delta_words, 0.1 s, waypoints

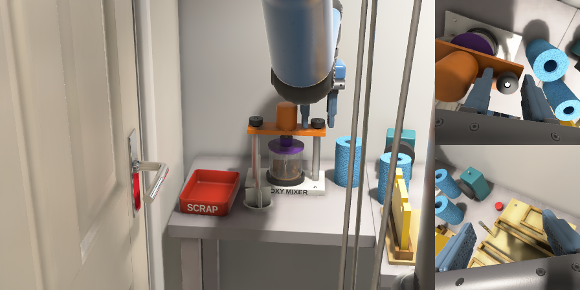R 590 471 1289, -41 63 66, 86 1 52, 94. L 197 524 1383, 0 100 0, 100 0 -1, 41. Base. Camera 666, -1 38 92, 100 1 0

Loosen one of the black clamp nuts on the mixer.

R right 0 L up 1 tipaway 1 close 40 B499500500
